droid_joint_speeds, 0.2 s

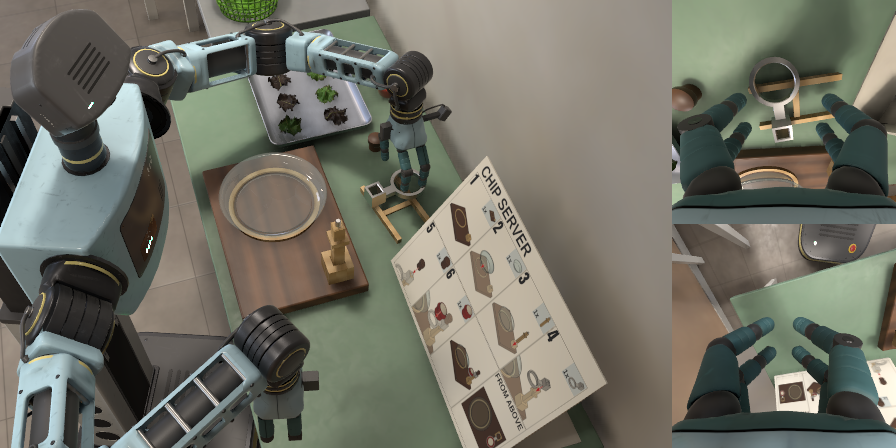R joints 142 77 -122 125 -70 99 130, 362 -299 200, 0 0 -100, -12 99 1, 18, tips 19 -17 131, 19 17 131, -19 17 131, -19 -17 131. L joints 64 47 -54 88 -104 100 -32, 536 259 85, 4 -11 -99, 41 -90 12, 78, tips 19 47 131, 19 -47 131, -19 -47 131, -19 47 131. Torso joints 668. Base. Camera 455 -683 1200, -3 58 -81, 100 6 1

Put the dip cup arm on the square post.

[0.00, 0.00, 0.00, 0.01, 0.00, 0.00, 0.00, 0.84, 0.000, 0.000, 0.000, 0.000, 0.000, 0.000, 0.000, 0.000, 0.000, 0.000, 0.000, 0.000, 0.04, -0.14, -0.12, -0.28, -0.17, 0.00, 0.08, 0.31, 0.000, 0.000, 0.000, 0.000, 0.000, 0.000, 0.000, 0.000, 0.000, 0.000, 0.000, 0.000, 0.000, 0.000, 0.000, 0.00]
